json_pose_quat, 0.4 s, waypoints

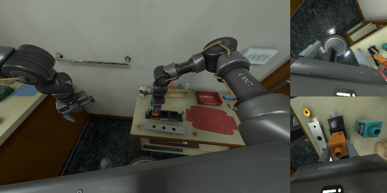R 478 -137 944, -1 1 -100, 97 -23 -1, 46. L 401 260 1103, 0 0 -100, 47 -88 0, 110. Camera 125 -10 1541, 61 -8 -79, -13 -99 0
{"right": {"position": [0.478, -0.137, 0.944], "rotation": [0.005, -0.783, -0.622, 0.000], "gripper": 0.046}, "left": {"position": [0.401, 0.260, 1.103], "rotation": [0.001, 0.970, 0.244, 0.000], "gripper": 0.110}}

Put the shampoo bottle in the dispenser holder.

{"right": {"position": [0.477, -0.137, 0.909], "rotation": [0.004, -0.783, -0.622, 0.000], "gripper": 0.056}, "left": {"position": [0.401, 0.261, 1.103]}}
